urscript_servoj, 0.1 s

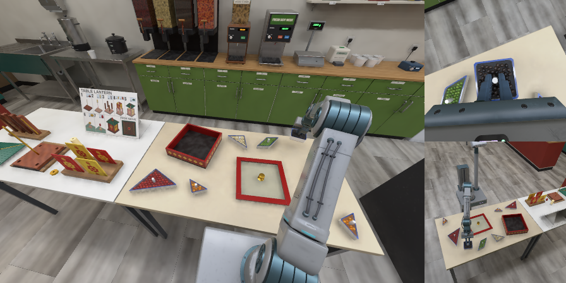R joints 18 47 -2 76 6 30 -6, 742 -239 984, 45 -13 -88, -31 -95 -1, 12. Torso joints 552. Base. Camera 4 163 1566, 70 12 -71, 17 -99 0
servoj([0.3223, 0.8116, -0.0379, 1.3236, 0.1043, 0.5216, -0.1059])
rq_move(226)
set_torso([0.552])
set_base([0.000, 0.000, 0.0000])

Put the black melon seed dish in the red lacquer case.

servoj([0.2735, 0.7408, -0.0116, 1.4492, 0.0923, 0.4674, -0.1214])
rq_move(255)
set_base([0.000, 0.000, 0.0002])
